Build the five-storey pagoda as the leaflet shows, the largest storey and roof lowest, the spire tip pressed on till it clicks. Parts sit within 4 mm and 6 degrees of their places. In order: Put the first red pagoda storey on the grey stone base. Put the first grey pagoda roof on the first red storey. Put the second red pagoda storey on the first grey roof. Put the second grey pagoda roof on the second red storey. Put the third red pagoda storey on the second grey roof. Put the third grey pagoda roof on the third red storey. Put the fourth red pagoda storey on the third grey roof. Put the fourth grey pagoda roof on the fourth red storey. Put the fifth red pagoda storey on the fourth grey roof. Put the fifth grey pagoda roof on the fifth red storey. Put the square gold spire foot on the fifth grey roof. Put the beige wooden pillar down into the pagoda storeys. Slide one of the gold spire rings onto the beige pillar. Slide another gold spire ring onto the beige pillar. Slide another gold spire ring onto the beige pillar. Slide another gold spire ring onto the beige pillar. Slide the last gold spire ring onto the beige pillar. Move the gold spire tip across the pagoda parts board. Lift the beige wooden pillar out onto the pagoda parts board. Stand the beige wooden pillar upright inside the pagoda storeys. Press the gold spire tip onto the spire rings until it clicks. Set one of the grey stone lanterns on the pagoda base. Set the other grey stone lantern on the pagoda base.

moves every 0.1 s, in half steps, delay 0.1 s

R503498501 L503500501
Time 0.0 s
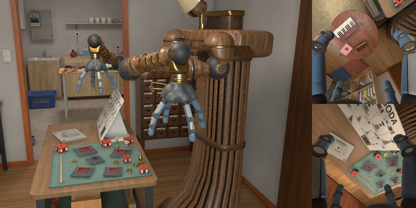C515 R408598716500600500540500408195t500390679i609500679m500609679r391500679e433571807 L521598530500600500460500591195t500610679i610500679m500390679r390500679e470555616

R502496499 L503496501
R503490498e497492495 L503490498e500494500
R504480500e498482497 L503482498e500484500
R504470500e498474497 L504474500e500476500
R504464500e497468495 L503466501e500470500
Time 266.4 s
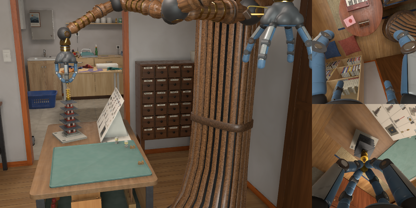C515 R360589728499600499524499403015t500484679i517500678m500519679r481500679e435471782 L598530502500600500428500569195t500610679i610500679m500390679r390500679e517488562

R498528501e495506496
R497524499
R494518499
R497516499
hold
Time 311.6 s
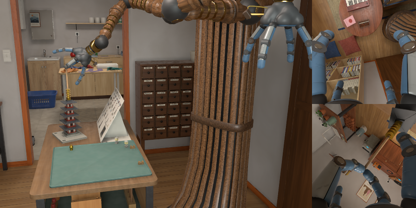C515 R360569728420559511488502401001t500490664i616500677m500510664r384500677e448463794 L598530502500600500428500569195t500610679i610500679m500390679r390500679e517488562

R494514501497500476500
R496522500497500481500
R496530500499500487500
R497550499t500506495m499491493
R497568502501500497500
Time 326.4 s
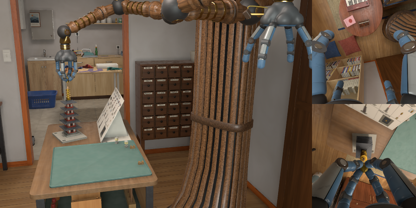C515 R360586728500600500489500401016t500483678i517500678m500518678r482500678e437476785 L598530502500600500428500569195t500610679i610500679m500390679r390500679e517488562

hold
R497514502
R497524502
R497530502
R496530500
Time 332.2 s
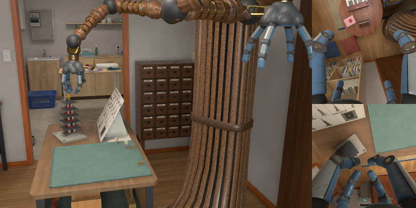C515 R379598693491599507429499430035t500472679i527500679m500527679r473500679e425476768 L598530502500600500428500569195t500610679i610500679m500390679r390500679e517488562

R542550450501536506500
R549554458501536506500
R555556463501536506500e481544462
R561560469500536504500
R566564477500534504500
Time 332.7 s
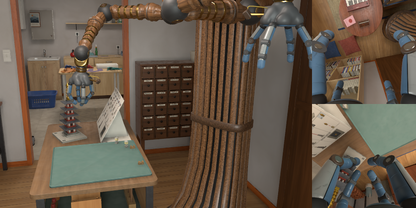C515 R393612680489599513409495458035t500472679i527500679m500527679r473500679e418487757 L598530502500600500428500569195t500610679i610500679m500390679r390500679e517488562

R571566486501534506500
R577570494503534505500e498566478
R578570501503532505500e503568482
R578568508500530504500e511572491
R578568512500528504500e515572498
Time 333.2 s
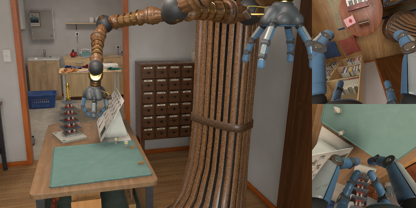C515 R413630677489598518401490490035t500472679i527500679m500527679r473500679e418506752 L598530502500600500428500569195t500610679i610500679m500390679r390500679e517488562

R579568517502528503500e519574500
R579566517502528503500e523576500
R574566517500526504500e526572500
R568564521500524504500
R549560529502520503500
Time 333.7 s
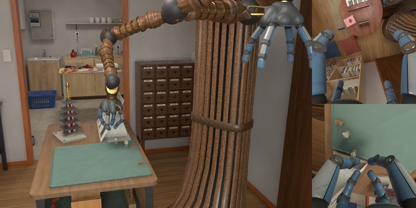C515 R435648681490597522402486516035t500472679i527500679m500527679r473500679e424526752 L598530502500600500428500569195t500610679i610500679m500390679r390500679e517488562

R527554535501516502500
R505542535500510500500
R491528531500506500500
R486518523e503498508
R488512515e498494504
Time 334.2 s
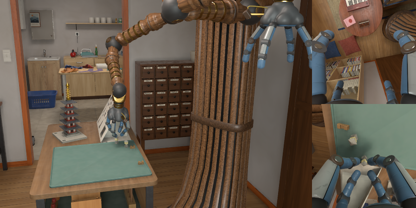C515 R442661689491597524406484529035t500472679i527500679m500527679r473500679e430536757 L598530502500600500428500569195t500610679i610500679m500390679r390500679e517488562

R491506508
R495502503
hold
hold
R497516502500498500500
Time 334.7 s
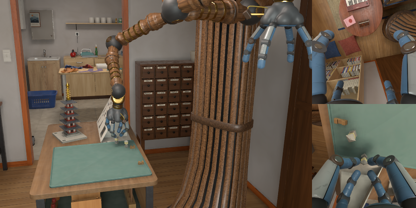C515 R440662692491597524406484529035t500472679i527500679m500527679r473500679e430535758 L598530502500600500428500569195t500610679i610500679m500390679r390500679e517488562

R497530507
R496538509500498500500
R495540510
R495534508
R496522505e515520505
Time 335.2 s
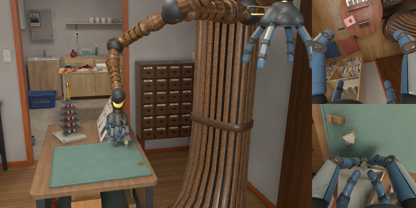C515 R440670694491597524405484528035t500472679i527500679m500527679r473500679e432538758 L598530502500600500428500569195t500610679i610500679m500390679r390500679e517488562

R497512502e513516506
hold
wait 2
Rt500505500i495500500m500495500r505500500
hold
Rt500505500i495500500m500495500r505500500
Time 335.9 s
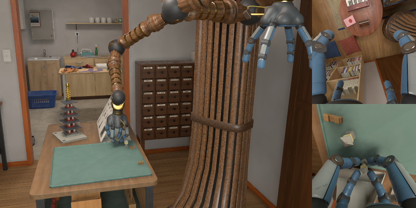C515 R440672694491597524405484528033t500474679i526500679m500526679r474500679e434541759 L598530502500600500428500569195t500610679i610500679m500390679r390500679e517488562

Rt500505500i494500500m500495500r505500500
Rt500505500i495500500m500495500r505500500
Rt500505500i494500500m500495500r506500500
Rt500505500i494500500m500494500r506500500
Rt500505500i494500500m500494500r506500500
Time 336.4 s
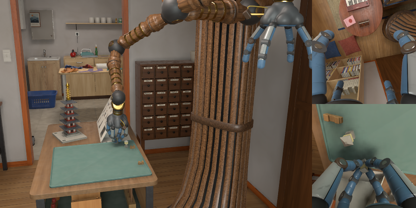C515 R440672694491597524405484528016t500482679i518500679m500518679r482500679e434541759 L598530502500600500428500569195t500610679i610500679m500390679r390500679e517488562

R499494498t500501499i498500499m500497499r501500499
R500482496t500503497i494500496m500495496r506500496
R500470493t500507496i489500494m500490494r511500494
R501462490t500509495i486500492m500488493r513501493
R504464491
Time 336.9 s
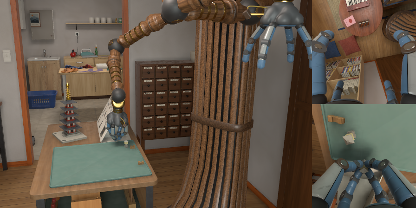C515 R440668693490597524405484528011t500484679i515500679m500515679r485500679e433539760 L598530502500600500428500569195t500610679i610500679m500390679r390500679e517488562

R500474493
R498486497r512500493
hold
hold
hold
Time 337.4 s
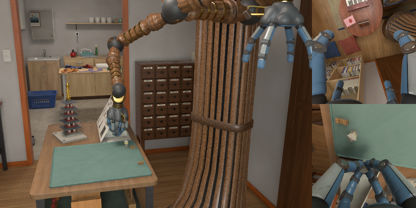C515 R441661691491597524405484528010t500485678i515500679m500515678r485500679e432537761 L598530502500600500428500569195t500610679i610500679m500390679r390500679e517488562

hold
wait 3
R509498492e493500488
R517492485e494504483
R512490478
R503492475
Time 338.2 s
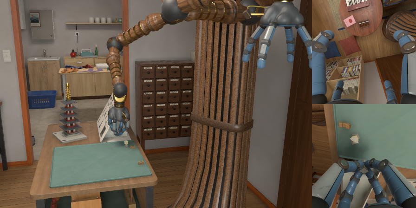C515 R443660689491597524405484528010t500485678i515500679m500515678r485500679e432537759 L598530502500600500428500569195t500610679i610500679m500390679r390500679e517488562

R479496473
R450500473500502500500
R425504471e481492470
R409506467499502498500e479490463
R399508467499504498500e481492462
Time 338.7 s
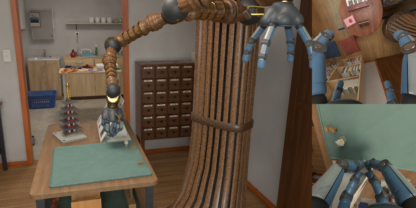C515 R432659681491597524406484529010t500485678i515500679m500515678r485500679e429537753 L598530502500600500428500569195t500610679i610500679m500390679r390500679e517488562

R399508467m499489494r512499494e482496460
R401508466498502501500e482498457
R399508467498504501500e484498456
R398508469498504501500e486500452
R397508475499504503500e489504453
